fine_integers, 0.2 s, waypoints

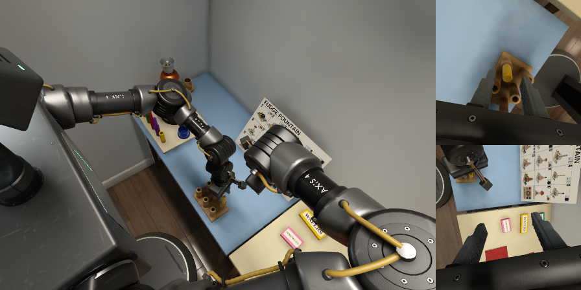R 505 -168 1226, 33 13 -94, 93 11 34, 68. L 474 -54 909, 5 -17 -98, -97 -25 0, 38. Base. Camera 182 -312 1867, 37 41 -83, 78 -63 4
50490,-16812,122631,19365,22117,4804,6773,47394,-5444,90893,23958,-18530,2118,3785,0,0,0

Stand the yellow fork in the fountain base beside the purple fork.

50508,-16817,122624,19364,22118,4804,6773,47467,-5645,88576,23962,-18528,2126,3785,-1,0,-1
